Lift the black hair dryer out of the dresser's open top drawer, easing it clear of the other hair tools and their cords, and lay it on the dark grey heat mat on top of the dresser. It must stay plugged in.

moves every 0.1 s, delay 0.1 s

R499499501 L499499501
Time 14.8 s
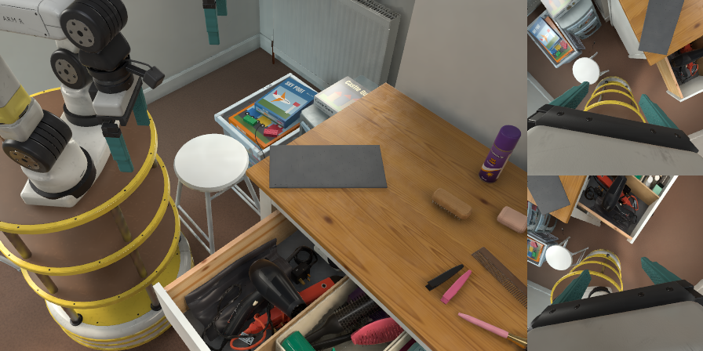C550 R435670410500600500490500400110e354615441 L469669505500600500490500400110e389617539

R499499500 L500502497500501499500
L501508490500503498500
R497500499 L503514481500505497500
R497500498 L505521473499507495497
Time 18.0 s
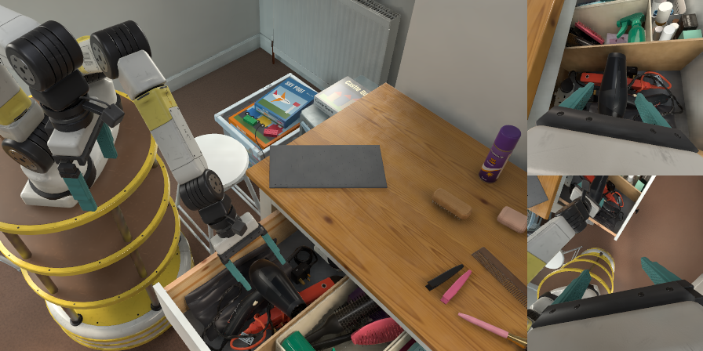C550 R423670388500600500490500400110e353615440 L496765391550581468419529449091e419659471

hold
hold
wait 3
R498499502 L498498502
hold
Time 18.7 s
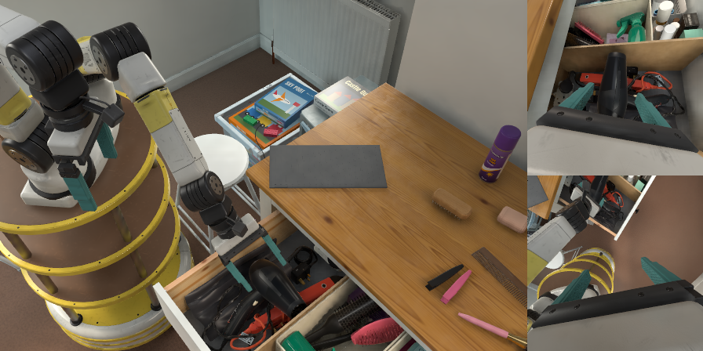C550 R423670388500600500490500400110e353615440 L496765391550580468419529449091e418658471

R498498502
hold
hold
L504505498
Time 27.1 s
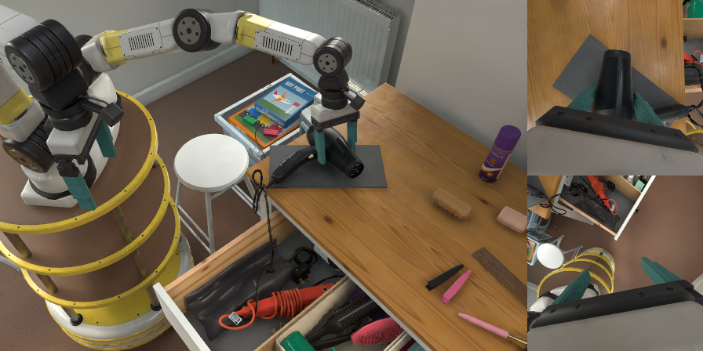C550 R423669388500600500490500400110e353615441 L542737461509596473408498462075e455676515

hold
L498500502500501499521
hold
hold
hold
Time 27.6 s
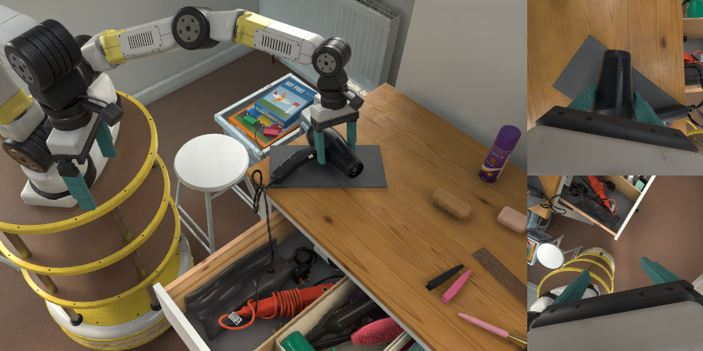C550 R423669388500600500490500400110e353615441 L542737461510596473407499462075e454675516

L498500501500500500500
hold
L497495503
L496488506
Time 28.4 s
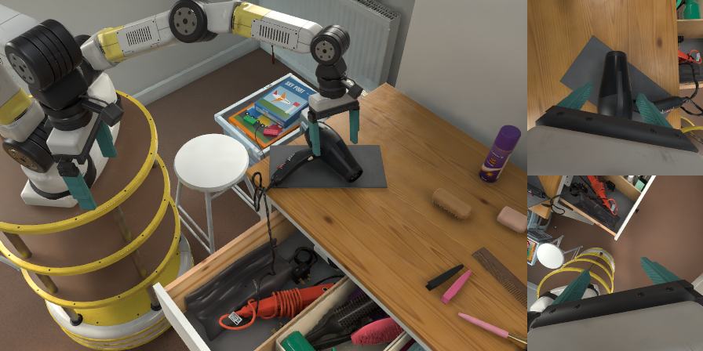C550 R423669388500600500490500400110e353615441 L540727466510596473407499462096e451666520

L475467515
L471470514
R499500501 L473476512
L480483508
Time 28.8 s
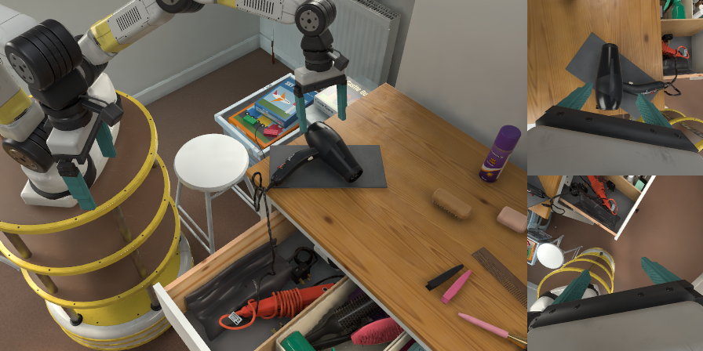C550 R423669388500600500490500400110e353615441 L529714472510596473407499462096e442650530

L488490504
L494496502
hold
hold
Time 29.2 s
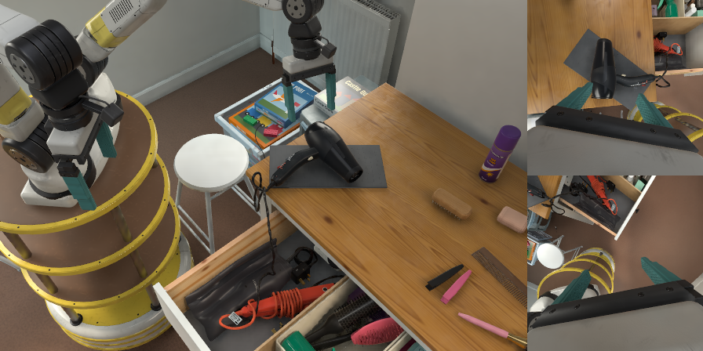C550 R423669388500600500490500400110e353615440 L525710473510596473407499462096e439647531

hold
L499499501
hold
L499500501
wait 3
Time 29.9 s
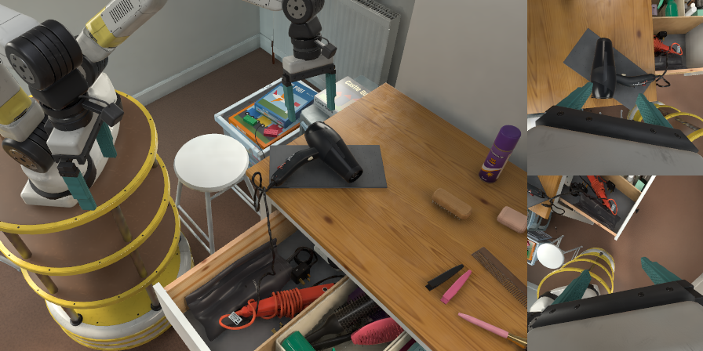C550 R423669388500600500490500400110e353615441 L525711473510596473407499462096e439648531

R504506501500499499500
R511514501500498498495
R519523500499497497500
R526531500499497496492
R531537500499496496500
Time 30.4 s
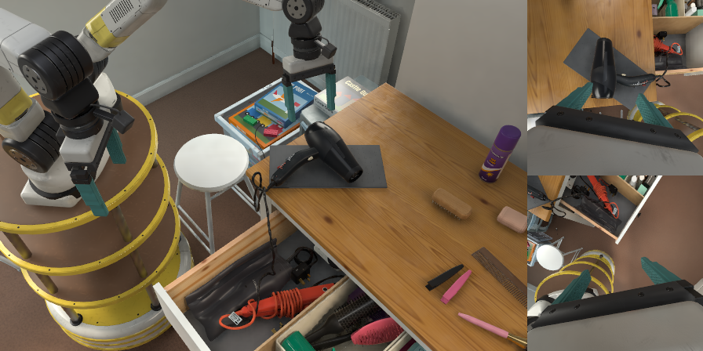C550 R430677388503600500494500400106e356615439 L525711474510596473407499462096e439648531

R532539500499495495496
R533540500500495495500
R534540500499495495496
R534540500499496495500
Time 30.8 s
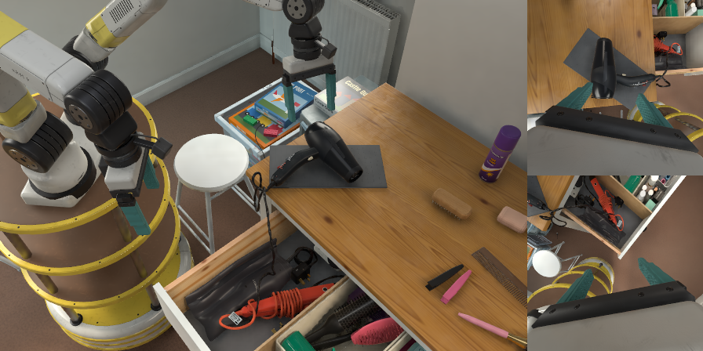C550 R444695388509600500501500400094e366616435 L525711473510596473407499462096e439648531

R534540501499496494496
R534540500499495494500
R533540500499495494496
R533540500499495494500
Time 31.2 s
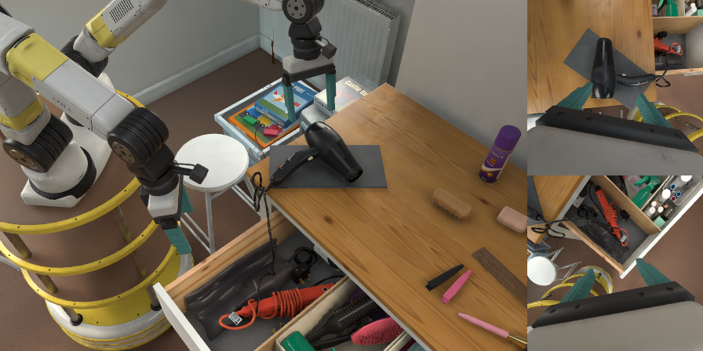C550 R458711387515599499507498400090e375618431 L525711473510596473407499462096e439647531

R534540500499495495496
R534540500499495495500
R534540500499496494497
R534539499499496494500
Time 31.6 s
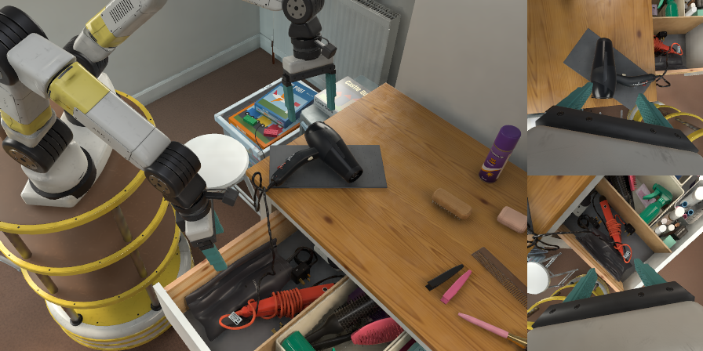C550 R475732387523597500515497401079e392626424 L525711473510596473407499462096e439647531

R534539500499495495496
R534540500499495495500
R532541500499496494500
R529543500499496495500
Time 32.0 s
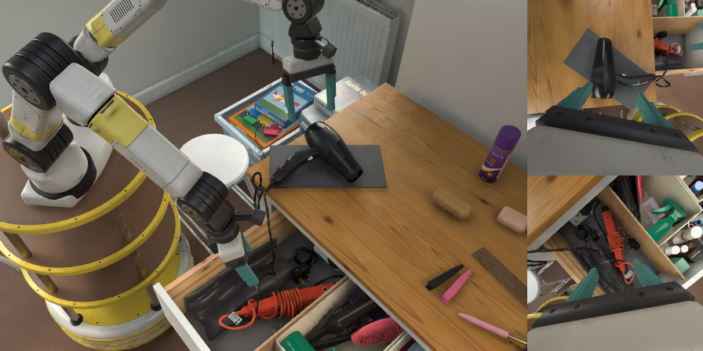C550 R490750386529596501522494403075e406636417 L525711473510596473407499462096e439647531

R525544501500497496500
R520543501500498497500
R516538502499498497500
R511529502
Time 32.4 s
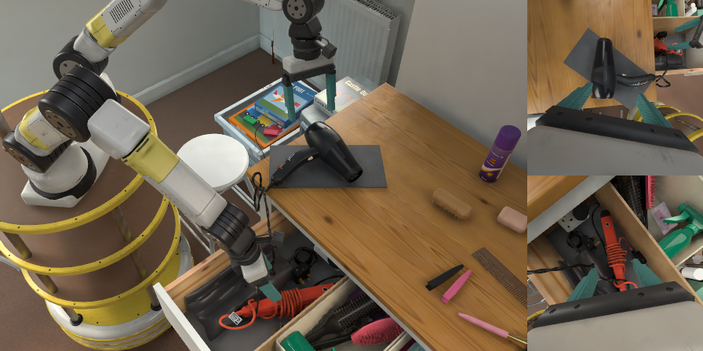C550 R501770387533594502526493404075e417649411 L525711473510596473407499462096e439647532

R507518501
R503508500
R500502501500499499500
hold
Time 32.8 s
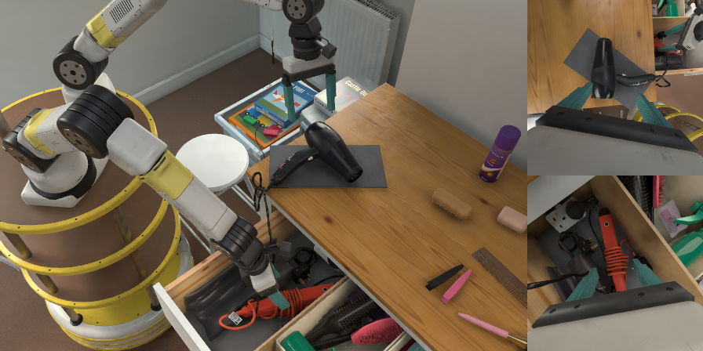C550 R504777387535594502526492404075e420653409 L525711473510596473407499462096e439647532

hold
hold
hold
R503505500
R507512499500501500500
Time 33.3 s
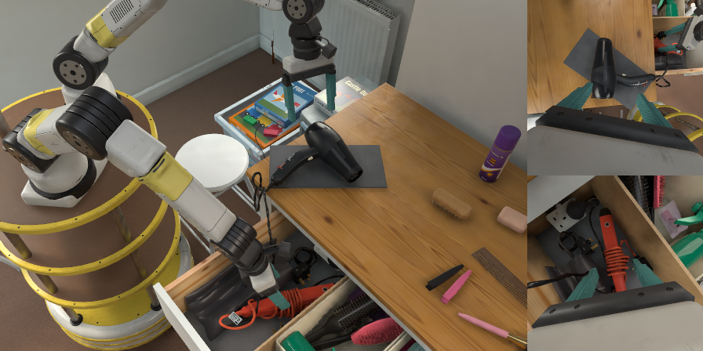C550 R504778387535594502527492404075e420653409 L525710473510596473407499462096e439647531

R509518499
R509519500
R508519500
R506518501
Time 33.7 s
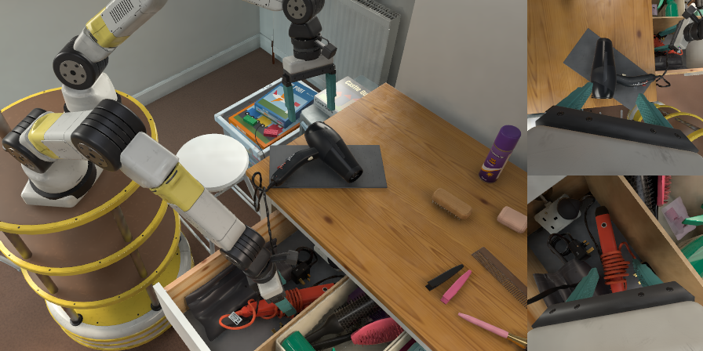C550 R509787386535594502526492404075e426661407 L525711473510596473407499462096e439647531

R505516501
R504513501
R503506501
R500501501
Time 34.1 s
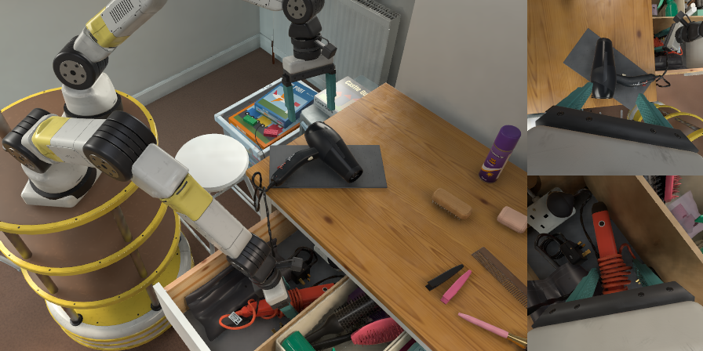C550 R511793386535594502526492404075e429666406 L525711473510596473407499462096e439647532

hold
R499499500500500500496
hold
R499499501
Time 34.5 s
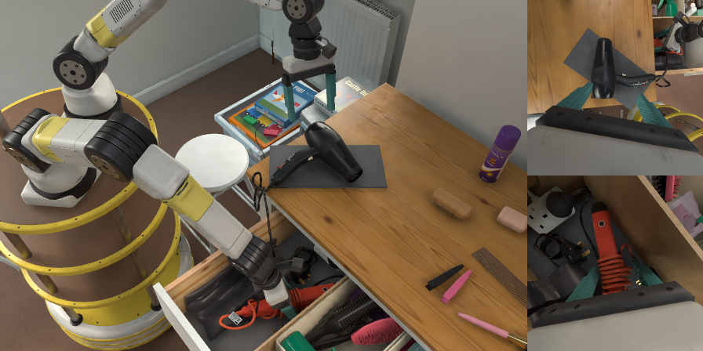C550 R511793386535594502526492404075e429666406 L525711473510596473407499462096e439647532

hold
R499499501499500500496
hold
R499498501500500500496
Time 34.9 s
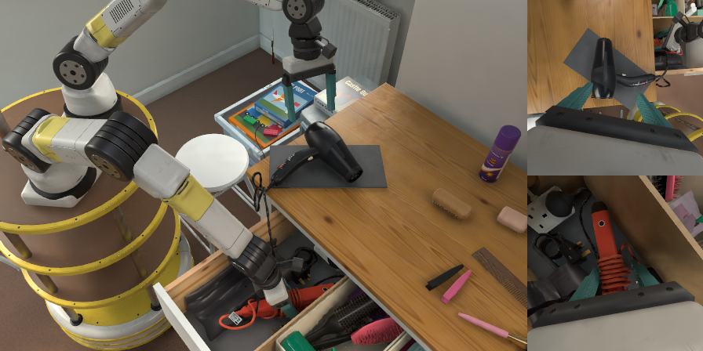C550 R511793386535594501526492404067e429666407 L525711473510596473407499462096e439647531

hold
R499499500500500500496
hold
R499499500500500500496
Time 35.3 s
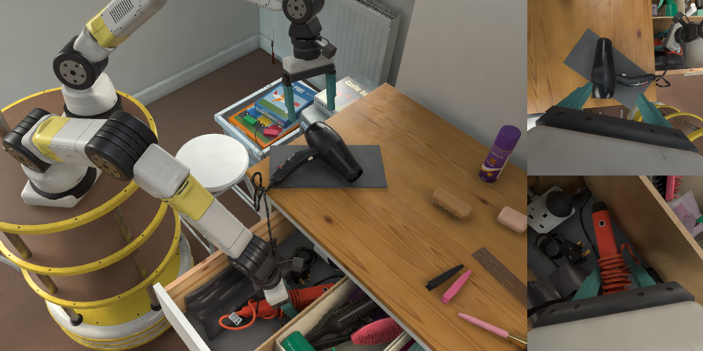C550 R511793386535594502526492404061e429666407 L525711473510596473407499462096e439647531

hold
R499499501500500499496
hold
R499499500500500500496
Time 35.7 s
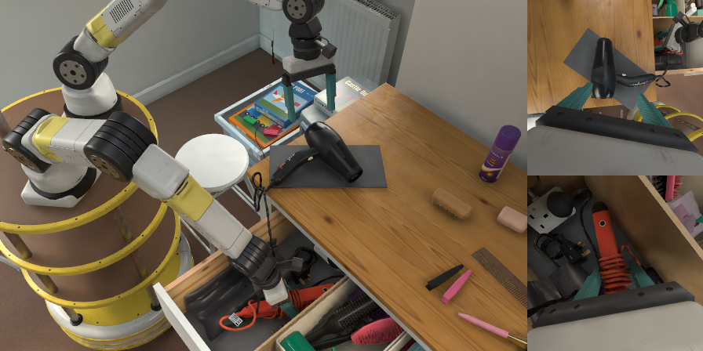C550 R511793386535594502526492404058e428666406 L525711473510596473407499462096e439647531

hold
hold
R500500500499499500500
R500500500499497500496
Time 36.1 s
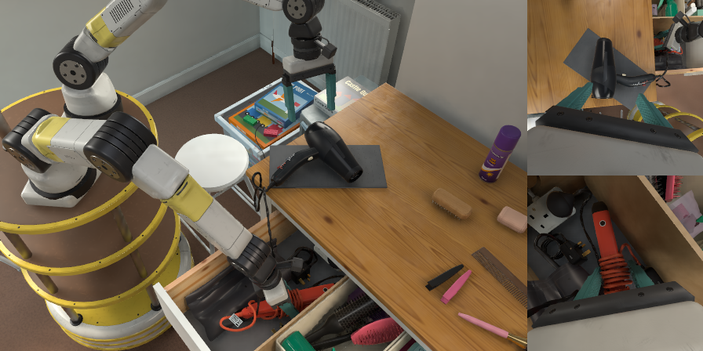C550 R511793386535594502527492404057e428666406 L525711473510596473407499462096e439647531

R499499500500495500500
R499499499500495500505
R500500499500495499500
R500500498499495499505
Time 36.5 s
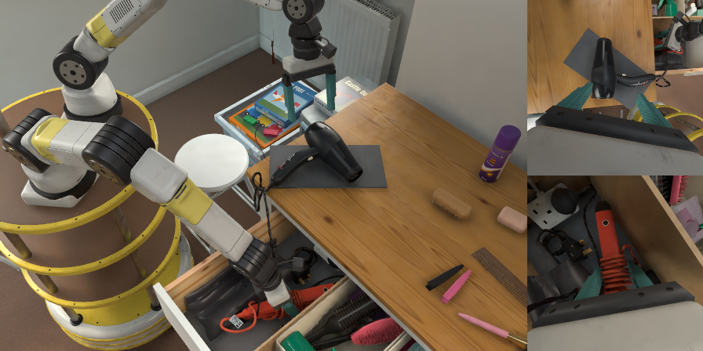C550 R511793386535594505534493406055e427667404 L525711473510596473407499462096e439647531

R500500498499495500500
R500500499499496500500
R500500499499496499500
R500500498500496499500
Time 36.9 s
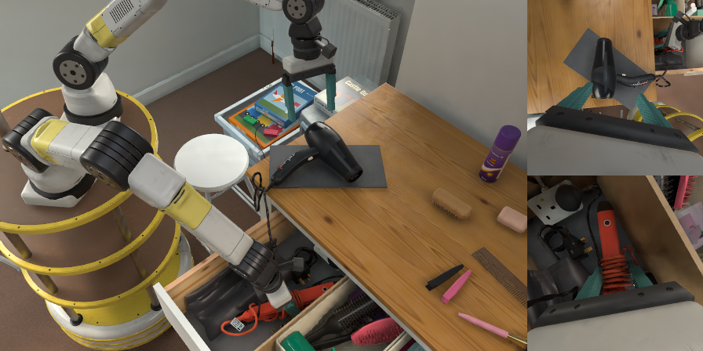C550 R511793386534594507540492409054e427668402 L525711473510596473407499462096e439647531

hold
R499500499
R499500500499500500500
hold
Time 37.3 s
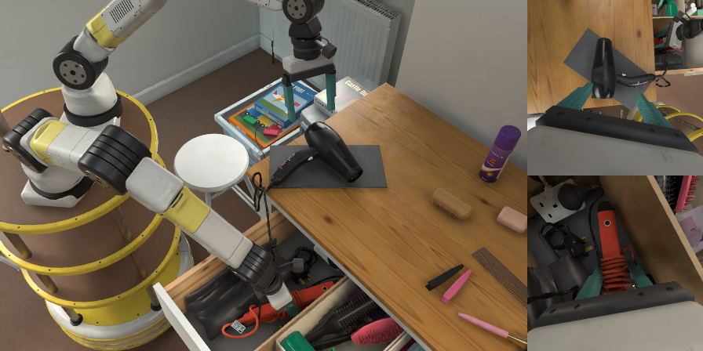C550 R511793386534594509542493410054e426669401 L525711473510596473407499462096e439647531

R499500499499500500515
hold
hold
hold
hold
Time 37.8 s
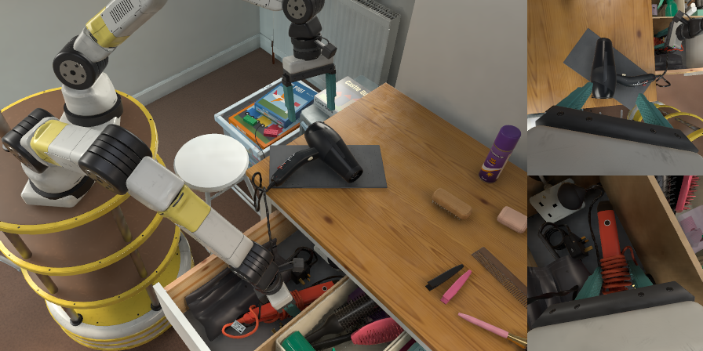C550 R511793386534594508543493410058e426669401 L525711473510596473407499462096e439647531

hold
R499497502
R496490501
R493482500
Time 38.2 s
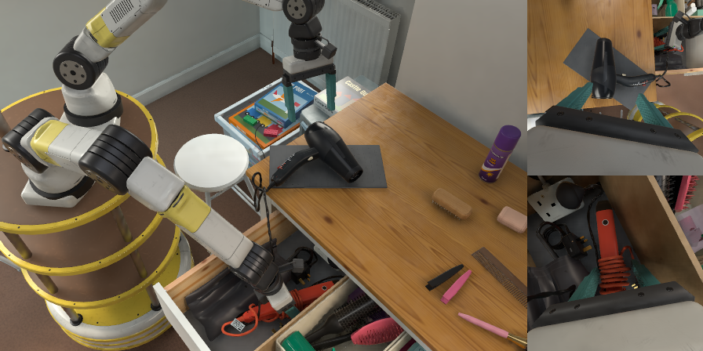C550 R511792385534594508542492410069e426667401 L525711473510596473407499462096e439647531

R490474498
R488468498
R487463497
R485460498
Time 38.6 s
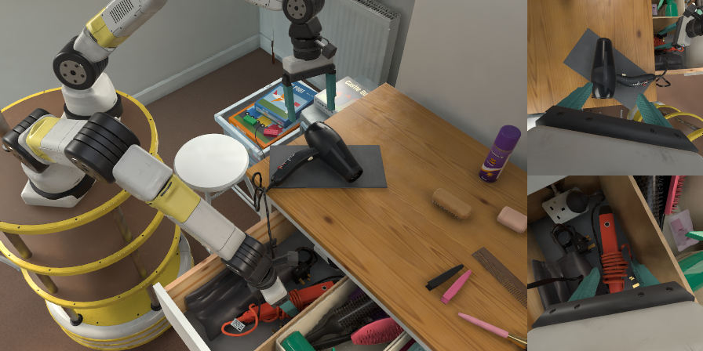C550 R507780384534594508542492410069e419657403 L525711473510596473407499462096e439647531

R483455497
R482452497
R483453497
R485458497
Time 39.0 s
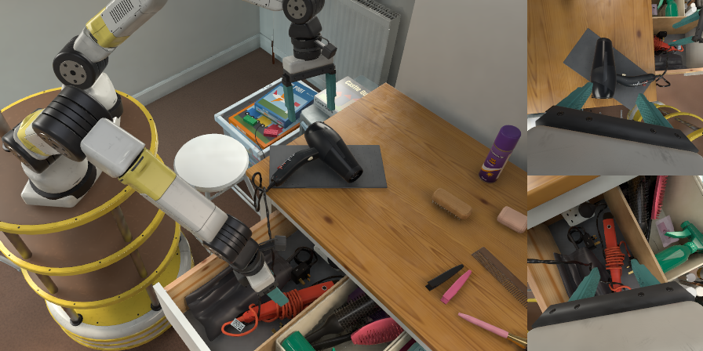C550 R499761383534594507542492410069e408644406 L525710473510596473407499462096e439647531

R488469498
R492479499
R496489500
hold
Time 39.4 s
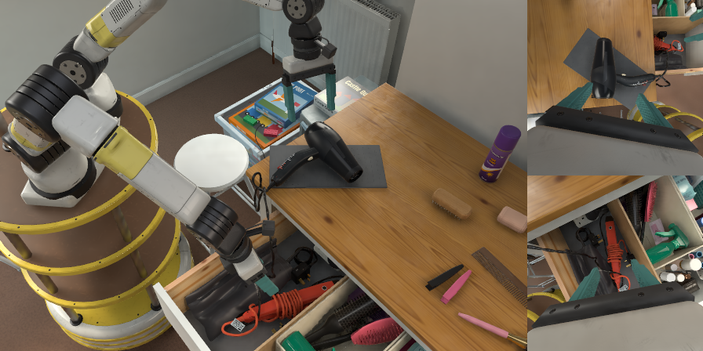C550 R495748382534594508542492410069e403639408 L525711473510596473407499462096e439647531

hold
hold
hold
hold
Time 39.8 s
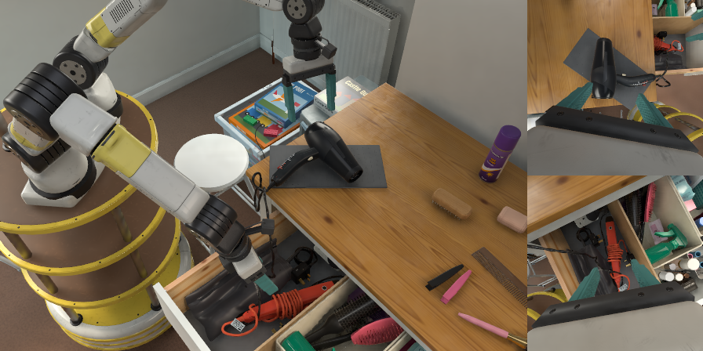C550 R495748382534594508542492410069e403639408 L525711473510596473407499462096e439647531

hold
hold
hold
hold
